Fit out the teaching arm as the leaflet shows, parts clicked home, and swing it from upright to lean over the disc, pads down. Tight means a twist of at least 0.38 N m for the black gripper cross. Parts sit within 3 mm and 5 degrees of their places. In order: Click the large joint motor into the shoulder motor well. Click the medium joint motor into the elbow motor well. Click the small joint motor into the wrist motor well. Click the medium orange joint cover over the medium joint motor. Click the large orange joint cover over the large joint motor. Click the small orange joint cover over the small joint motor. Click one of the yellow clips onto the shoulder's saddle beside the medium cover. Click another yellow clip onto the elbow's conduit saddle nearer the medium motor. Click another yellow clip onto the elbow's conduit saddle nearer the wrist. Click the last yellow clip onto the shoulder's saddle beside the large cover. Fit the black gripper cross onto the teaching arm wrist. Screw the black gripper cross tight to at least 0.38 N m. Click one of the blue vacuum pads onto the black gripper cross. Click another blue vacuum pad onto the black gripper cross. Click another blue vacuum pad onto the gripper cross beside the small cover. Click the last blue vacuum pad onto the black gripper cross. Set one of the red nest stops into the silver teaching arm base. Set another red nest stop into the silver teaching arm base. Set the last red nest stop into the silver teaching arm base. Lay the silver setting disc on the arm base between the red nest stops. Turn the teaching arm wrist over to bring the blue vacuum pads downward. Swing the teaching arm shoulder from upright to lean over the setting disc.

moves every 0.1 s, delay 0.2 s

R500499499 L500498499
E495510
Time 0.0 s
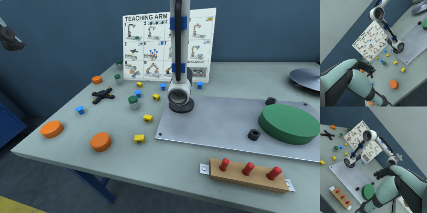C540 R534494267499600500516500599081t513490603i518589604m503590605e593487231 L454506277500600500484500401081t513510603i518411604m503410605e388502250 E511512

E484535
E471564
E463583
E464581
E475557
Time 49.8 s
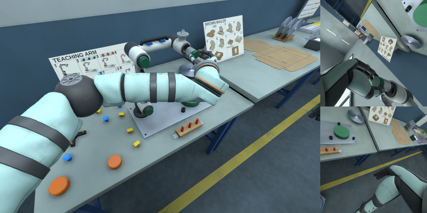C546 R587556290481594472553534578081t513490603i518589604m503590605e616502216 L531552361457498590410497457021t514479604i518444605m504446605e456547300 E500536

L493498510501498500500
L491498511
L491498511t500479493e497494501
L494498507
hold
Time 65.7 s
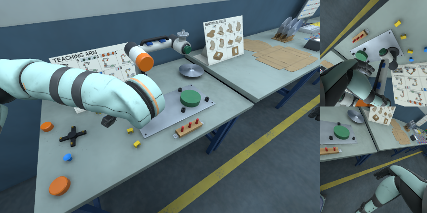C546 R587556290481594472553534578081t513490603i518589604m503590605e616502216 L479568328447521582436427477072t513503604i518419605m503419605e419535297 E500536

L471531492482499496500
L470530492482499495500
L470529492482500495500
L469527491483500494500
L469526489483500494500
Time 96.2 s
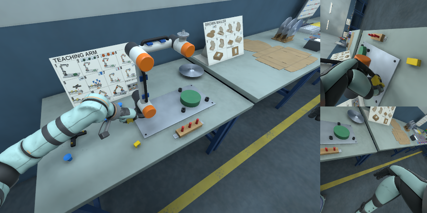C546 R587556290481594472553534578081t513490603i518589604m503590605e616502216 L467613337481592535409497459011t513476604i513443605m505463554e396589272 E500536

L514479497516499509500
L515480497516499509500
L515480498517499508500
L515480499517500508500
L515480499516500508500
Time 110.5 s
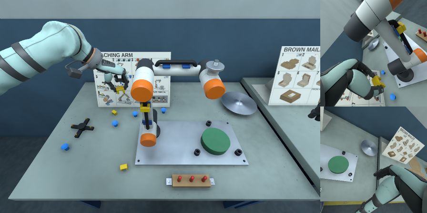C546 R587556290481594472553534578081t513490603i518589604m503590605e616502216 L463573343499600501409500459012t513478604i513444605m505463553e392546284 E500536

L504466497500482500500
L506465497500482499500
L508466497500482500500
L511466497501482500500
L515468496501482500500
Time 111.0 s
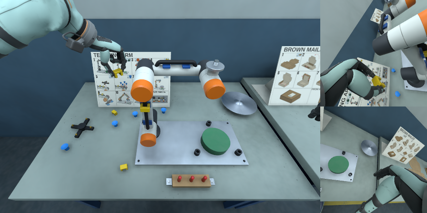C546 R587556290481594472553534578081t513490603i518589604m503590605e616502216 L465554342499600501429500430012t513478604i513444605m505463553e393533282 E500536

L518470495500482500500
L523473495500482500500
L528476494501482500500
L533481493501481500500
L537486492500481500500
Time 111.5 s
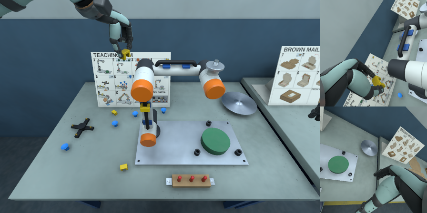C546 R587556290481594472553534578081t513490603i518589604m503590605e616502216 L476539340498600500457500410012t513478604i513444605m505463553e403518284 E500536

L540492492500482500500
L541498491501483500500
L537503491501485500500
L529506493501488499500
L516504496501493499500
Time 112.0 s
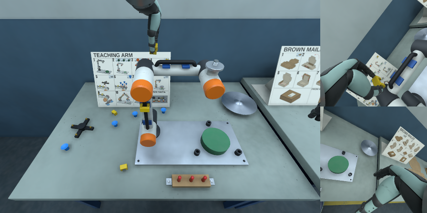C546 R587556290481594472553534578081t513490603i518589604m503590605e616502216 L497534336497600500490500400012t513478604i513444605m505463553e424505287 E500536

hold
hold
hold
L499499498
hold
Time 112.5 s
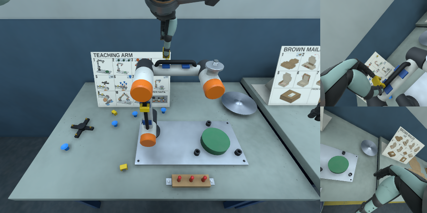C546 R587556290481594472553534578081t513490603i518589604m503590605e616502216 L504536335498600500499500400012t513478604i513444605m505463553e434502287 E500536

L500502499500501501500t504464482
L500507499500502502500
L499511498501502502500
L499512498
L499511499500501501500
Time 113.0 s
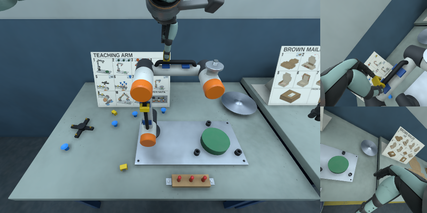C546 R587556290481594472553534578081t513490603i518589604m503590605e616502216 L504539335496600501497500400012t513478604i513444605m505463553e434503288 E500536

L499510499
L499509498
L499509499
hold
hold
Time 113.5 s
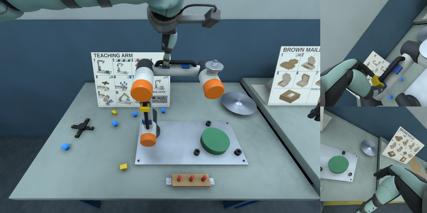C546 R587556290481594472553534578081t513490603i518589604m503590605e616502217 L504543336495600502496502400011t512477604i512443605m505463553e433505289 E500536

L499506499499500500500t502481494i503520494
L499504499t499500500i500501500
L499503499t500501500i500499500
L499501499t500501500i500499500
L499496499t500501500i500499500
L499494498t500501500i500498500
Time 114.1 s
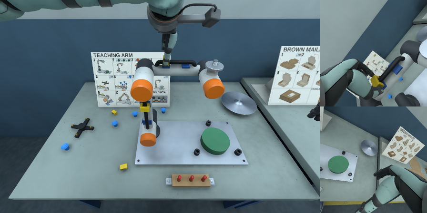C546 R587556290481594472553534578081t513490603i518589604m503590605e616502217 L504543335495600501496501400014t511479604i512441605m505463553e434505289 E500536

L499492498t501506500i500494500m500501504
L498489499m500500505
L496485500t501504500m500500505
L492483501t501503500m500500505
L479487504500498499500m500500505
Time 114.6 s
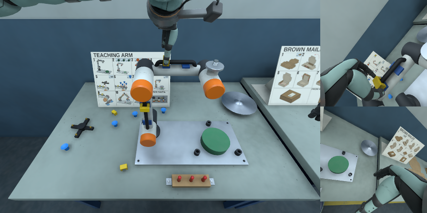C546 R587556290481594472553534578081t513490603i518589604m503590605e616502216 L504540335495600501496501400022t512484604i512436605m505463556e434503288 E500536

L466493508501497499500
L456500511501497499500i501499500
L450506512500496498500
L451513512500495498500
L454519512500494499500
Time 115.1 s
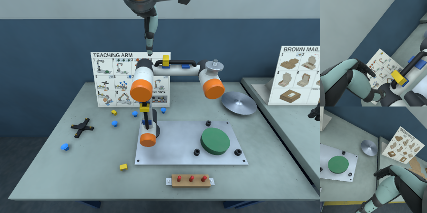C546 R587556290481594472553534578081t513490603i518589604m503590605e616502216 L490536339496600502500502400025t513487604i512435605m505463562e423504286 E500536

L458525511500493499500
L462531511500493499500
L466536512500492499500
L470539512500491499500
L473541512500490499500
